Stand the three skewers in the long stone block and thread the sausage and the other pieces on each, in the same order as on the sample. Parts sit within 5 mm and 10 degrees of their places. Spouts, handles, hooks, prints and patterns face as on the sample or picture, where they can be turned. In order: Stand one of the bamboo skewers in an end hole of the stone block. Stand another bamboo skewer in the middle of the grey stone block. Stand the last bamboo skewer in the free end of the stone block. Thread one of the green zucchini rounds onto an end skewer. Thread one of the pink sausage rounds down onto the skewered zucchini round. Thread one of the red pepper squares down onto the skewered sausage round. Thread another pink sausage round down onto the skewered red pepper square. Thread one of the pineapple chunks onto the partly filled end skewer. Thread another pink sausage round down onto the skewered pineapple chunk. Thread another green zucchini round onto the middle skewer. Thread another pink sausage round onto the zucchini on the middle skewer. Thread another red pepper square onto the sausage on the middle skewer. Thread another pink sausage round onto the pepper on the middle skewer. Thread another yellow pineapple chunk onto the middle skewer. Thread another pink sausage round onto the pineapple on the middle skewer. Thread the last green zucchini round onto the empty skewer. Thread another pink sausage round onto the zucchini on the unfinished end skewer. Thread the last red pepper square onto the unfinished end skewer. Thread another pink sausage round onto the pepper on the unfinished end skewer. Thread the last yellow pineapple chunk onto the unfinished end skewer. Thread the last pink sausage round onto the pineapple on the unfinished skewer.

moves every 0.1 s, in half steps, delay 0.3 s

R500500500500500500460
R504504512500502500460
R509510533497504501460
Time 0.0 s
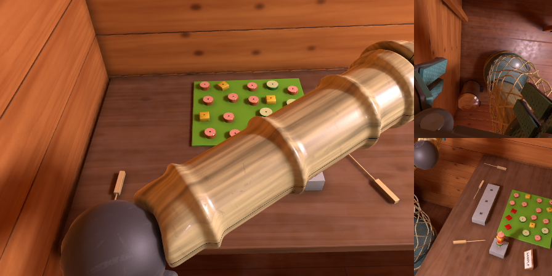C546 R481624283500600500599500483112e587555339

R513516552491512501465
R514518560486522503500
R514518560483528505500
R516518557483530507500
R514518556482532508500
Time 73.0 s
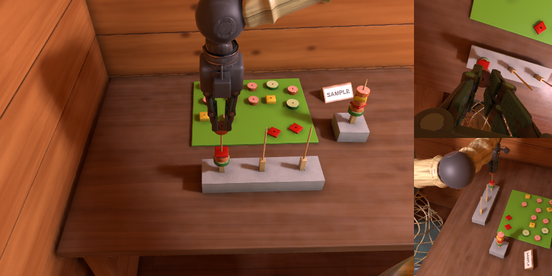C546 R506624386500600500600500501016e620532392

R500520500
R500540500
R500560500
R498572499
R500570500
R500558500
R501540498
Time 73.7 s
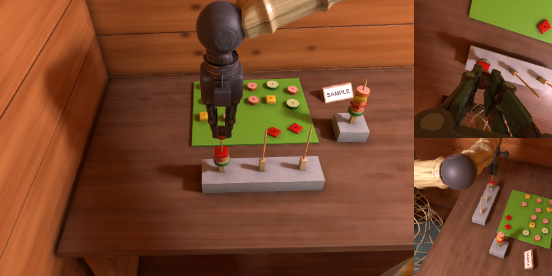C546 R506634386500600501600500501016e618537394

R501526498
R500514500
hold
hold
R500502500
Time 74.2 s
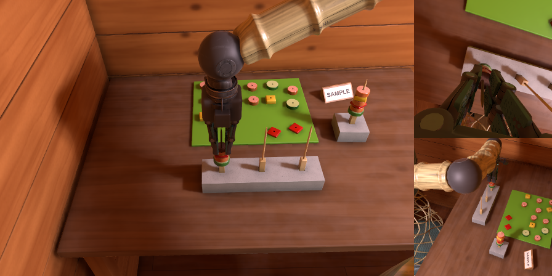C546 R506644386500600500600500500016e616540396

R500494506498500499523
R499490527
R499490551
R493496572502498501500
R488506585
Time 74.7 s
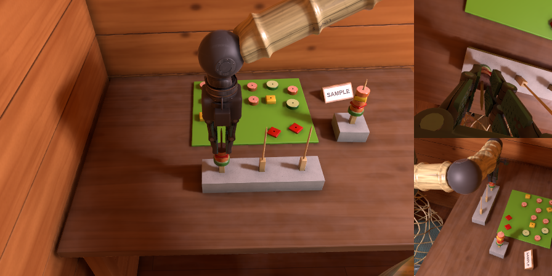C546 R506643389500600500600500500035e617541396

R482518591500498500500
R477526594500496500500
R475528593
R473530592502496501500
R473532592502496501500
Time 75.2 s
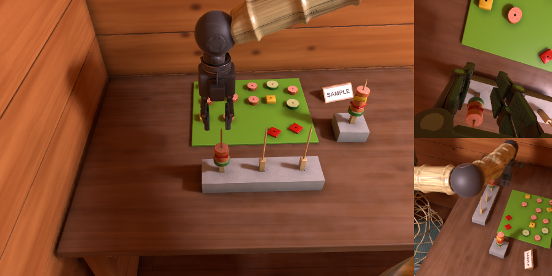C546 R502646412500600499600500503039e614547399

R474532590502496501500
R476530583
R481530570503498499500
R486526546
R491522524504498501500
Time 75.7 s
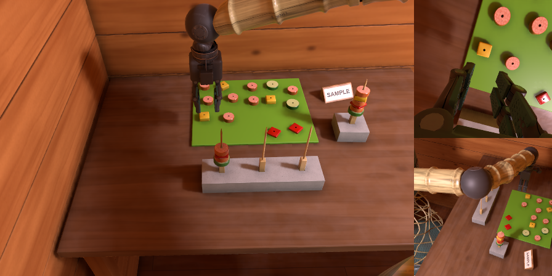C546 R495655438500600499600500506039e603558402

R497514509
R499504502
hold
R498498499500500500500
R501502498
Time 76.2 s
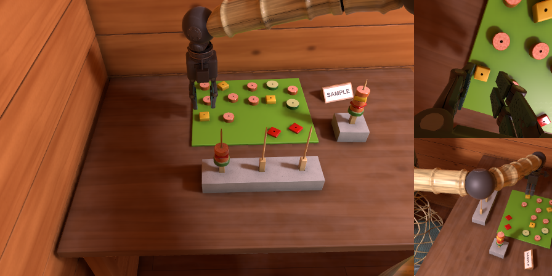C546 R494660445500600500600500507039e599562403

R499520496
R500538494
R499548496
R499548497
R501538498
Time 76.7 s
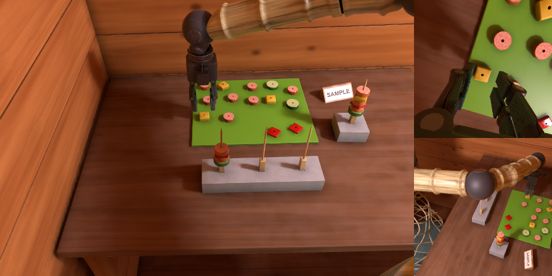C546 R493664444500600500600500507039e599565403

R500522500
R498510499
hold
hold
R501498498500500500482
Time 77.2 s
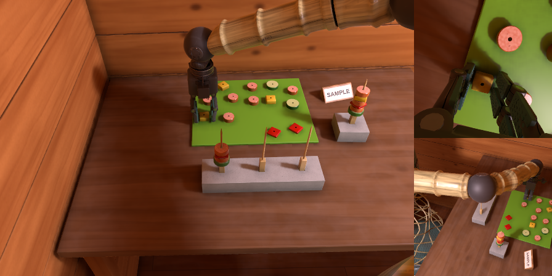C546 R493673444500600500600500507039e597569404

hold
hold
hold
R500496500
R500478500
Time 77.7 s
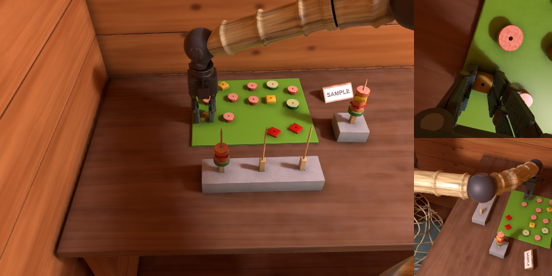C546 R493673443500600500600500507028e598569404

R500456494500500500504
R505436474
R510424455
R514424437500502500500
R518430428498504499500
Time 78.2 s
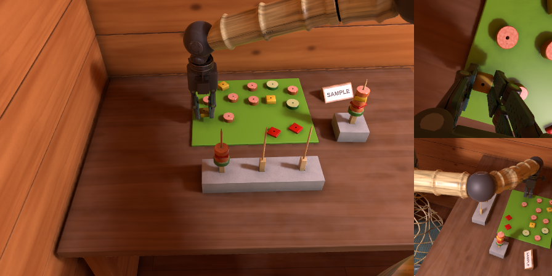C546 R494664441500600500600500507028e600564403

R519434424498504499500
R518434421
R518436419498504499500
R517438417
R517438417498502499500
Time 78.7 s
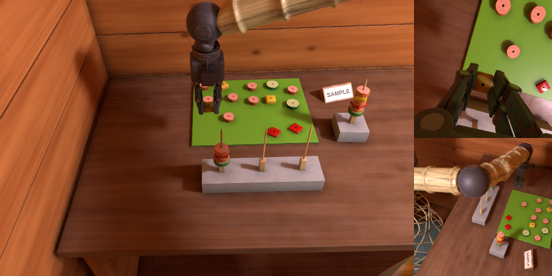C546 R499645422499600501600501505028e611549399

R519440418498504499500
R518448421
R516460431
R511478446
R507492462
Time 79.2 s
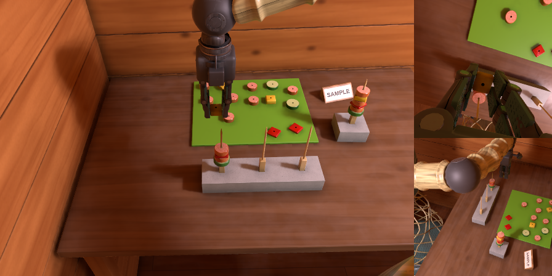C546 R504628400499600501600501501028e619536394

R503498480
hold
R500500500
hold
hold
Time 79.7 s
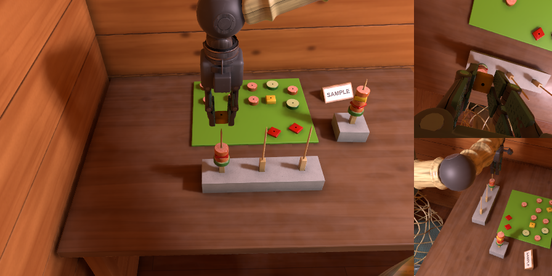C546 R506625391500600500600500501028e621533392

hold
R498500489
R498502476
R498504476
R500504483
R500508494
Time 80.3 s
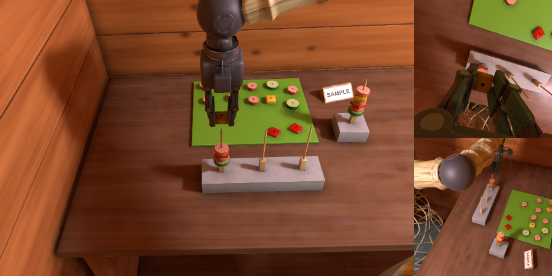C546 R505625389500600500600500501028e621533392

R501512498
R498516499
R498518499
R498532499
R500550500
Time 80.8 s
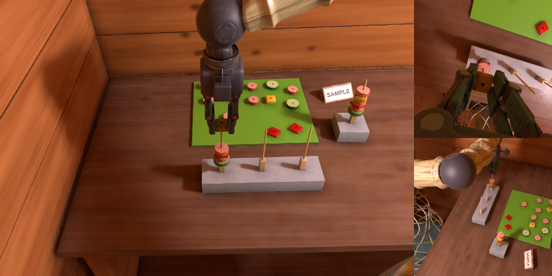C546 R506628386500600500600500501028e620534393

R502562501
R502562501
R500548500
R501532498500502500510
R501516498500502500509
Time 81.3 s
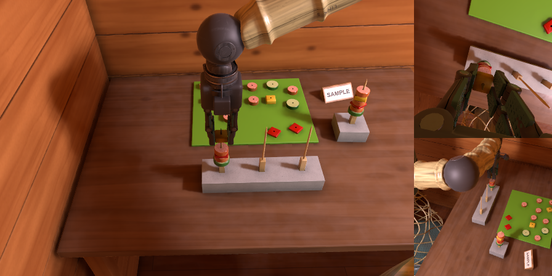C546 R505639387500600500600500501028e617539395

hold
hold
hold
hold
hold
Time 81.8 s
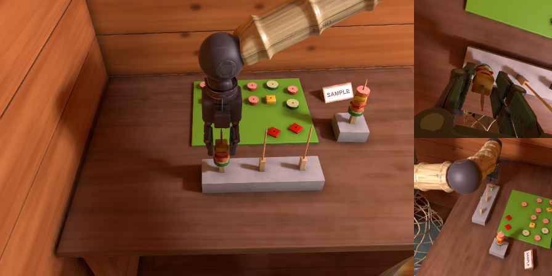C546 R505644386500600500600500500038e616541396

hold
R499496527500500500506
R498492559
R495494583
R491502595
R489510600
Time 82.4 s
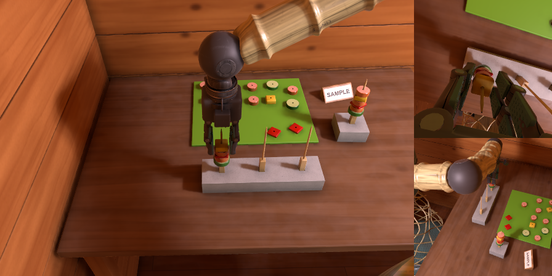C546 R505644390500600500600500500043e617542396

R487514602
R485514601
R483516600
R483516600
R485516601
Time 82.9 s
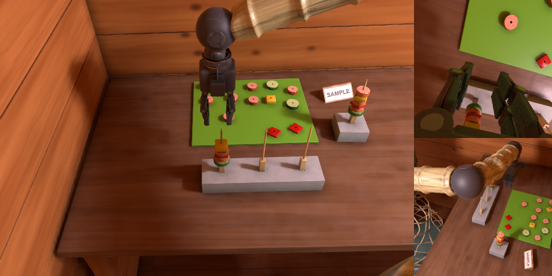C546 R503646417500600499600500500043e614549399

R485518601
R483518600
R483518600
R483518600
R483516600
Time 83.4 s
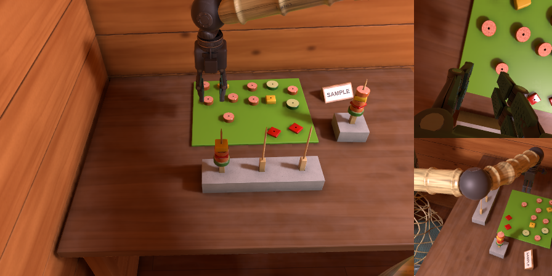C546 R499650445500600499600500500043e604558402

R484518598
R485520590
R487520578
R489518554
R492518527
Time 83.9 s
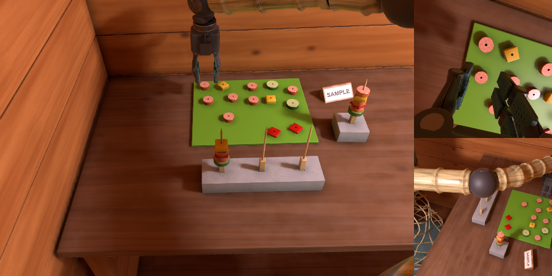C546 R495656473500600499600500500043e587571403

R496512511
R499502504503498499500
hold
R499498497
R499502497
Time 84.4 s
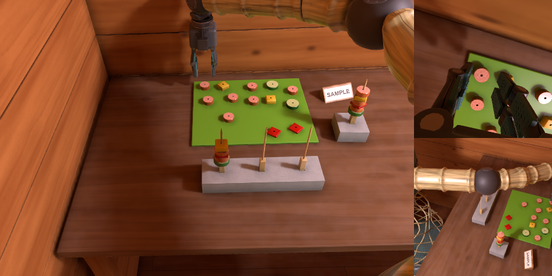C546 R493660484500600499600500501043e579578403

R498518499
R498538499
R498550499
R500548500
R500536500
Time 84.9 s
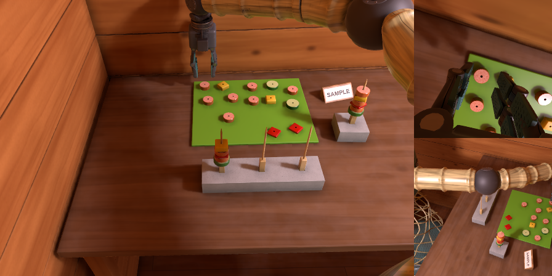C546 R493663483500600500600500501043e578580403

R500522500
R501510498
hold
R500498500
R498498499500500500489
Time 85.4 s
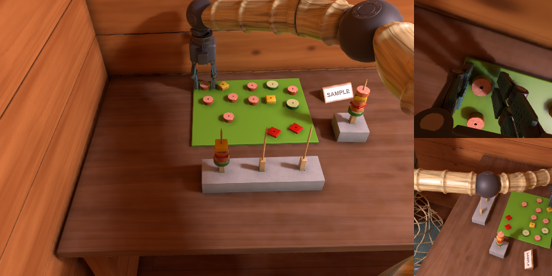C546 R493673483500600500600500501043e577585403

R498500499
hold
hold
R500496500
R501478498
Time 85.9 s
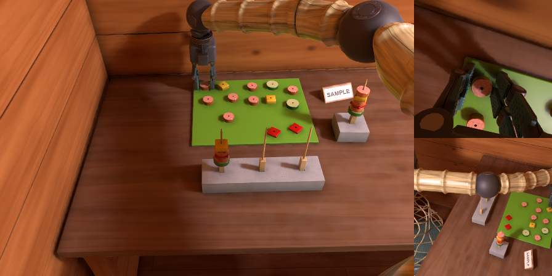C546 R493673483500600500600500501033e577585403

R501458492
R504444472
R508440450
R511442429
R512448415
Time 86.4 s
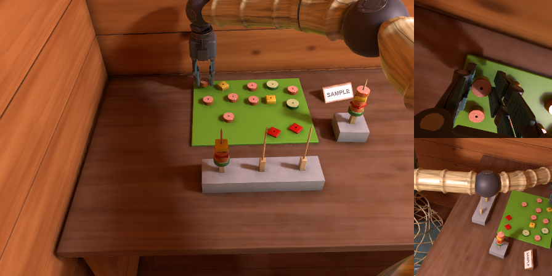C546 R493665481500600500600500501033e581579403

R512452409e561436496
R512454409
R512456407
R512458407
R512458407
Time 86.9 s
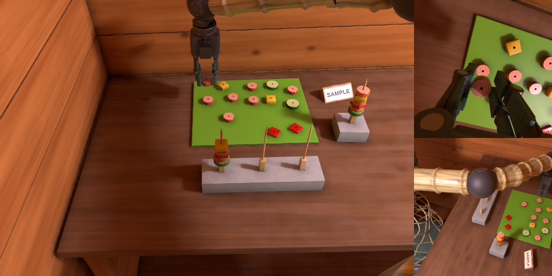C546 R497651458500600501600500501033e599561403

R513460405
R511460404
R513460405
R513460405
R513460405
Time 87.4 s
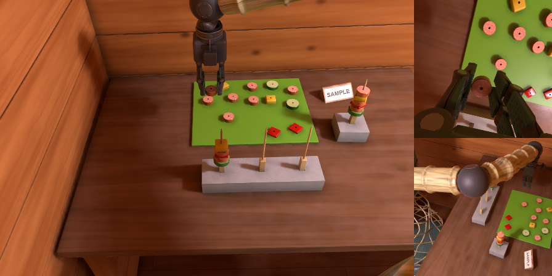C546 R500640433500600501600500501033e611549399

R512462407
R512464407
R510468412
R509474422
R506486443
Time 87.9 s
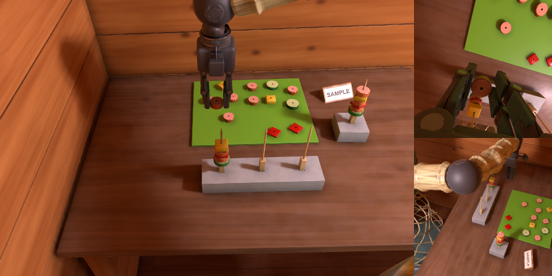C546 R504629407500600501600500501033e619538395

R503496461
R502500482
R500500494
hold
hold
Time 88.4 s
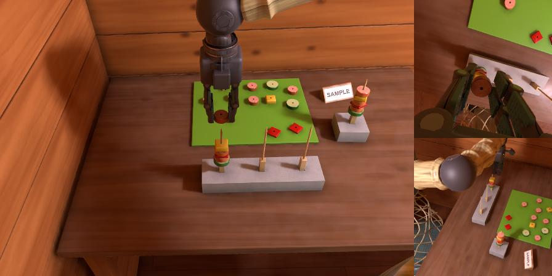C546 R506625393500600500600500501033e621534393

hold
R500500489
R499502478
R498502476
R498504482
R499508491
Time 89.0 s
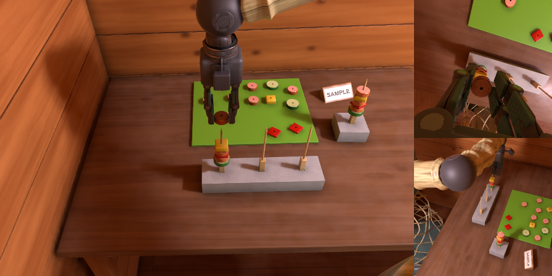C546 R506625391500600500600500501033e621534392

R501512498
R500520500
R500526500500500500506
R500518500
hold
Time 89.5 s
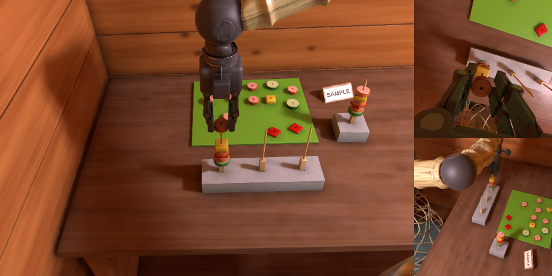C546 R505628388500600500600500501033e620534393

hold
R499494497
R499474491
R498454487
R500466489
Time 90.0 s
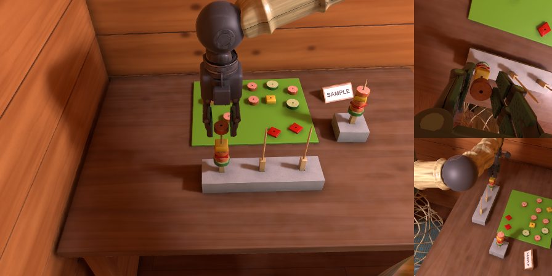C546 R505631388500600500600500501039e619535393

hold
hold
R499502502500500500477
hold
hold
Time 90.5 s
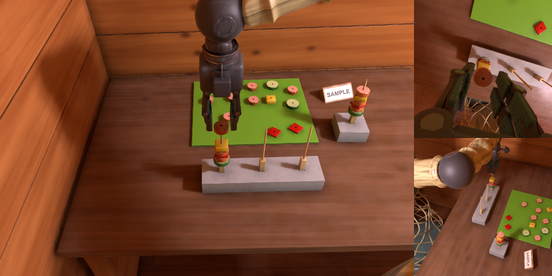C546 R505624386500600500600500501039e620532392

hold
hold
hold
hold
hold
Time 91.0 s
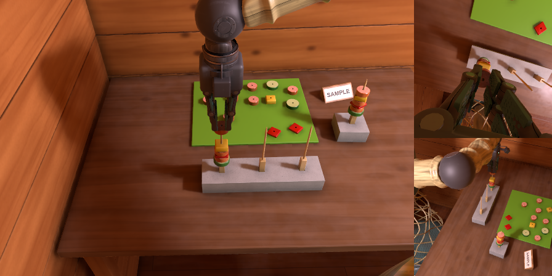C546 R505624386500600500600500501016e620532392

R500522500
R500544500
R500554500
R498556499
R501544498
R501530498
